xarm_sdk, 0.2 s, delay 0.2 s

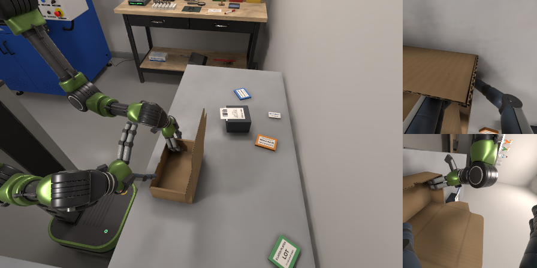R 568 -62 236, 30 94 -15, -22 22 95, 126, tips 0 -103 126, 12 102 128, -12 102 129. L 610 123 25, 34 -15 -93, 5 99 -15, 3, tips 0 14 144, 12 -6 144, -12 -6 145. Base. Camera 803 -412 753, -11 65 -75, 99 17 0
right.set_servo_cartesian([567.6, -61.7, 235.5, 98.9, 15.9, 164.9])
right.set_gripper_position(850)
right.move_thumb(0.0, -103.5, 126.4)
right.move_index(11.5, 102.4, 128.5)
right.move_middle(-11.5, 102.3, 128.6)
left.set_servo_cartesian([609.8, 122.5, 25.0, -171.1, 20.2, -179.8])
left.set_gripper_position(23)
left.move_thumb(0.0, 14.5, 144.2)
left.move_index(11.5, -5.9, 144.2)
left.move_middle(-11.5, -6.2, 144.6)
base.move(0.0, 0.0, 0.0)

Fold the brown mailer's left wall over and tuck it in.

right.set_servo_cartesian([567.7, -62.2, 234.9, 98.8, 16.0, 164.8])
right.move_thumb(0.0, -103.6, 126.4)
right.move_index(11.5, 102.3, 128.6)
right.move_middle(-11.5, 102.6, 128.4)
left.set_servo_cartesian([611.9, 123.1, 24.4, -171.1, 20.2, -179.8])
left.set_gripper_position(30)
left.move_thumb(0.0, 15.7, 144.3)
left.move_index(11.5, -7.1, 144.4)
left.move_middle(-11.5, -7.4, 144.6)
base.move(-0.1, -0.1, 0.0)
